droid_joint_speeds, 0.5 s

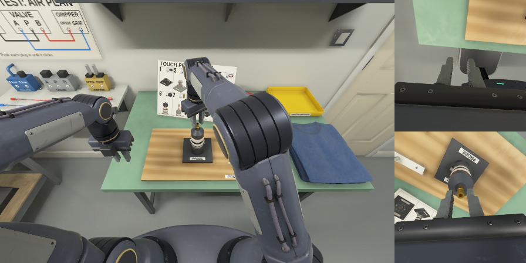R joints -54 50 -46 70 15 78 159, 508 -1 209, 0 0 -100, -59 81 0, 24. L joints -3 3 0 114 -22 66 12, 357 259 190, -1 0 -100, 1 -100 0, 25. Torso joints 522. Base. Head 0 49. Camera 51 1 683, 66 0 -76, 0 -100 0

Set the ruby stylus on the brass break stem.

[0.34, -0.19, 0.31, -0.09, -0.32, 0.09, -1.51, 0.74, 0.00, 0.00, 0.00, 0.00, 0.00, 0.00, 0.00, 0.77, 0.000, 0.000, 0.000, 0.000, 0.00, 0.00]
